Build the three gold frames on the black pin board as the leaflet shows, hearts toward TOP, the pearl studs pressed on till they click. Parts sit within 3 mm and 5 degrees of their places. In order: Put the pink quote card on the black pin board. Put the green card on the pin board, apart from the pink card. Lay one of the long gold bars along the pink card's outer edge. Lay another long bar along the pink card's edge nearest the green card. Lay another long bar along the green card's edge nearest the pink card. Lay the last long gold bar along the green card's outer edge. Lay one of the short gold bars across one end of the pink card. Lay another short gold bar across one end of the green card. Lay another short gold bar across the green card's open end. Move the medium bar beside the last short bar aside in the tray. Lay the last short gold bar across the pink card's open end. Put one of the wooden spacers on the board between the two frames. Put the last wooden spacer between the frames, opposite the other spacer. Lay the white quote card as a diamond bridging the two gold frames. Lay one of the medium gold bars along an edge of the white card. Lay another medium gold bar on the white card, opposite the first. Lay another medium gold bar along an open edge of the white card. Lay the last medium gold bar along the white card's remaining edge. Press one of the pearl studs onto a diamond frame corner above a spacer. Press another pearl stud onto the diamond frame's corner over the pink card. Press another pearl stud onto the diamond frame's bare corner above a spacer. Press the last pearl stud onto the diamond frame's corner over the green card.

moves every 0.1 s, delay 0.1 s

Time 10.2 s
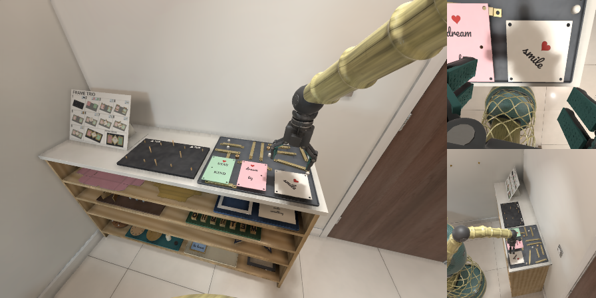C535 R563599371500600500586500449112e572471274 E530535

hold
R500498500
R500494500e500494500
R500488500e500487501
R500482500e500481501
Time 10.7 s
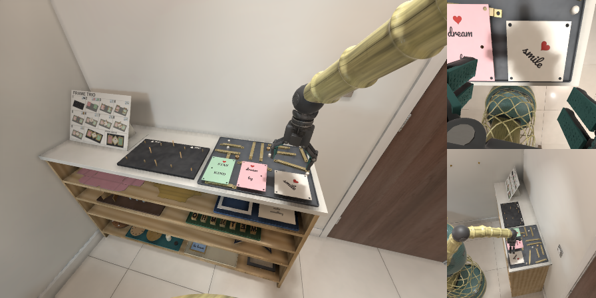C535 R563599371500600500586500449112e572471274 E530535

R499478500e500479499
R499473500e500478497
R500475500e500479498
R500479500e500479499
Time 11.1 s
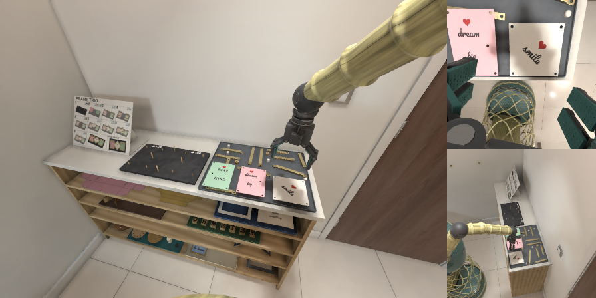C535 R563597371500600500586500449112e572472274 E530535

R500481500e500480500
R500481500e500480500
R500480500e500480500
R500479500e500479500
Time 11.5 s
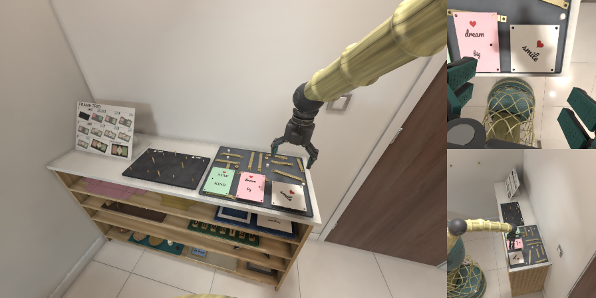C535 R563597371500600500586500449112e572472273 E530535

R500479500e500479500
R500480500e500479500
R500480500e500479500
R499479500e500479500
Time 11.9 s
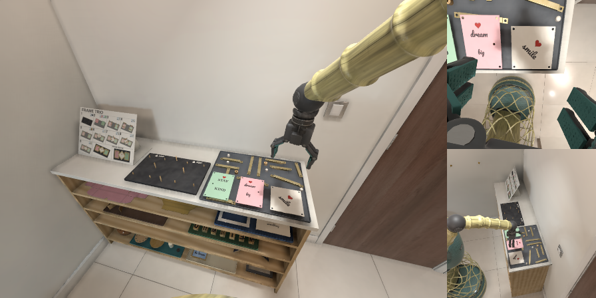C535 R564597371500600500586500449112e572472273 E530535

R499479499e500479500
R500479500e500479500
R500481500e500480501
R500485500e500481503
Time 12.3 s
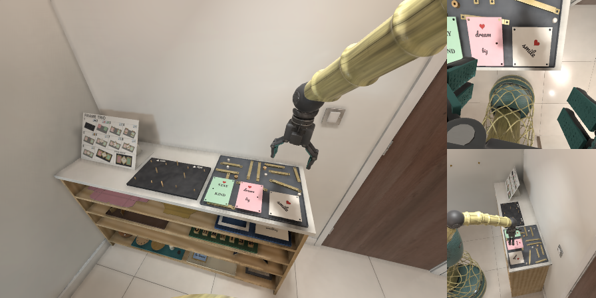C535 R563597371500600500586500449112e572472274 E530535

R500491500e500487503
R500496500
hold
hold
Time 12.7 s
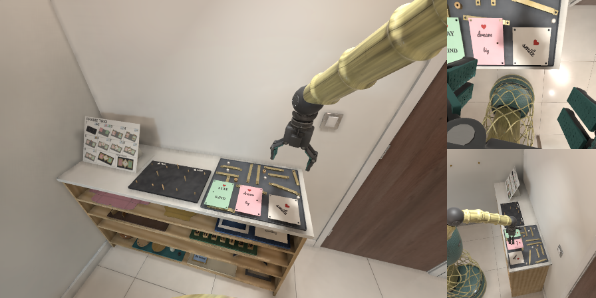C535 R564599371500600500586500449112e572471274 E530535

hold
hold
hold
B500500495
B500500486
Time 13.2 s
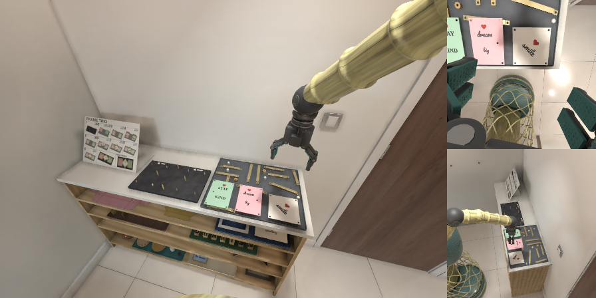C535 R564599371500600500586500449112e572471274 E530535

B500500477
R501499499 B500500468
B500500460
B500500452
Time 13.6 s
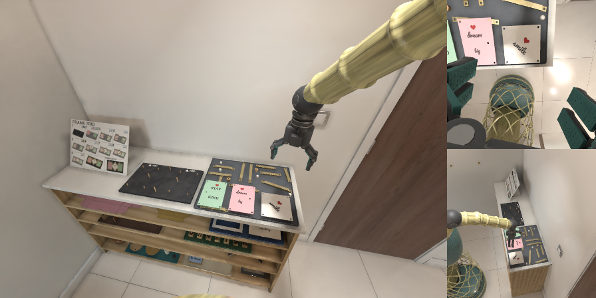C535 R564599371500600500586500449112e572471274 E530535

R501500499 B500500446
B500500439
B500500433
B500500428
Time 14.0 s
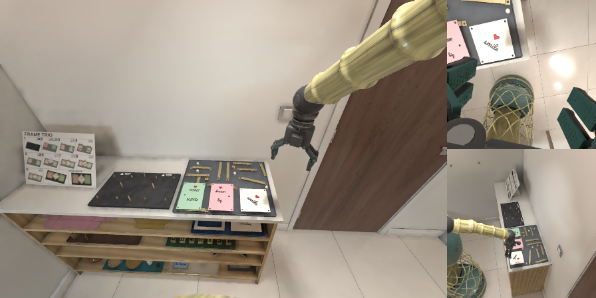C535 R564599371500600500586500449112e573471274 E530535

R500499499 B500500424
B500500421
B500500420
B500500420
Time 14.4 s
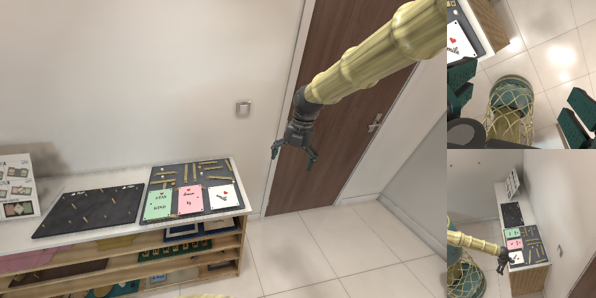C535 R564599371500600500586500449112e574471271 E530535

B500500419
B500500420
B500500423
B500500426
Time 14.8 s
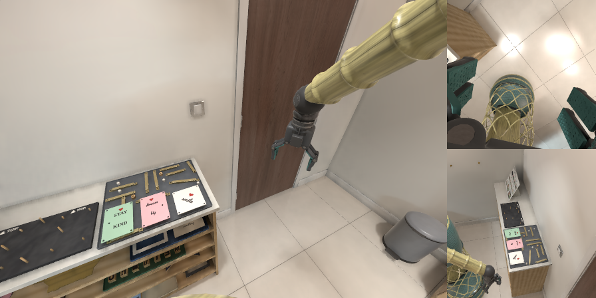C535 R564599371500600500586500449112e573471274 E530535

B500500431
B500500435
B500500442
B500500449
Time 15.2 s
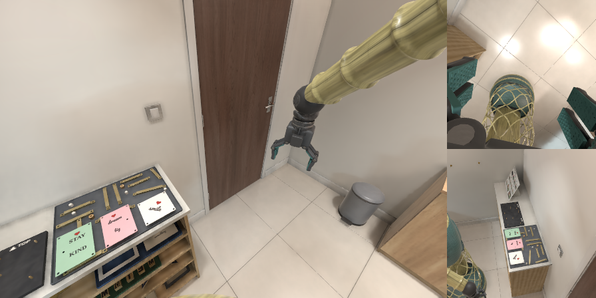C535 R564599371500600500586500449112e573471274 E530535

R499500501 B500500457
R498500501 B500500464
B500500473
B500500482
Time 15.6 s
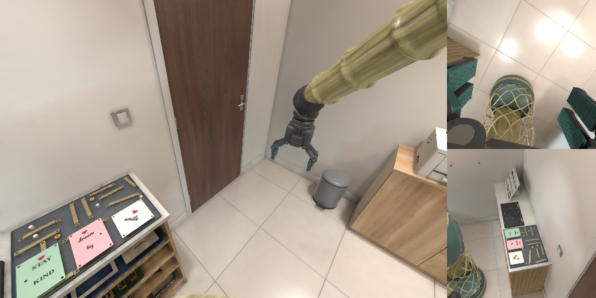C535 R564599371500600500586500449112e573471274 E530535

B500500491
R498500501 B497500497
B488500500
B476500501
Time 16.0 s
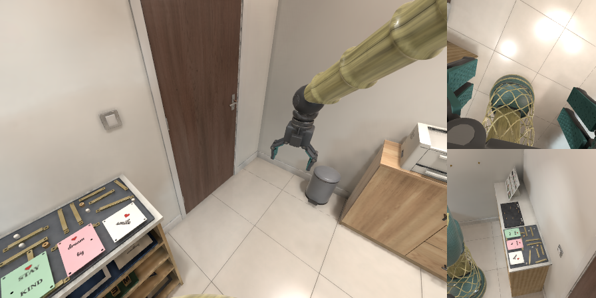C535 R563599371500600500586500449112e572471274 E530535

B464500501
B455500500
B447500500
B440500500
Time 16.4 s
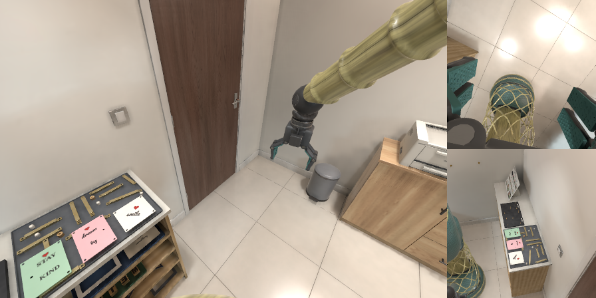C535 R563599371500600500586500449112e572471274 E530535

B437500501
B436500500
B438500500
B442500500
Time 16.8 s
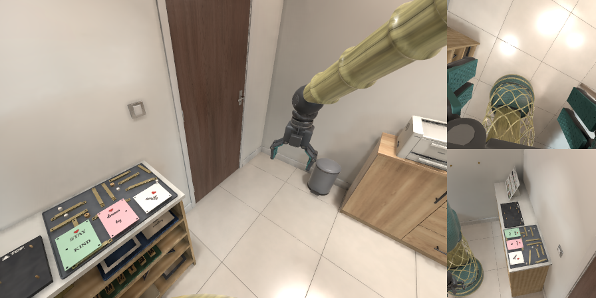C535 R563599371500600500586500449112e571471271 E530535

B448500500
B456500500
B466500500
B478500500
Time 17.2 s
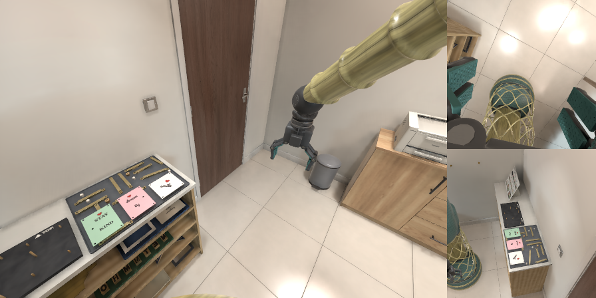C535 R563599371500600500586500449112e572471275 E530535

B490500500
B498500503
B500500510
B501500517
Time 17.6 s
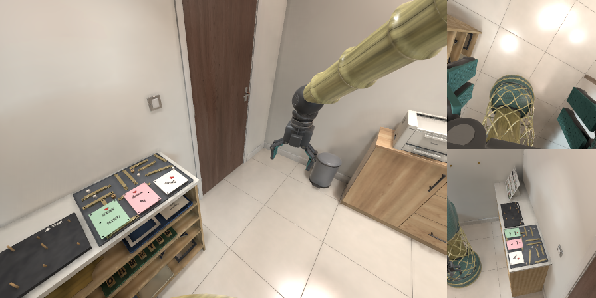C535 R563599371500600500586500449112e572471274 E530535

B501500524
B500500532
R499500501 B500500539
B501500545
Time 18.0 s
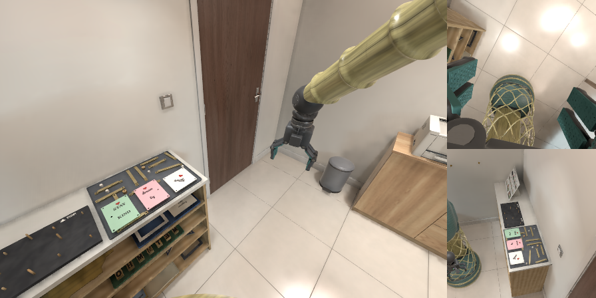C535 R563599371500600500586500449112e572471274 E530535

B501500551
R499500501 B500500556
B500500562
B500500567
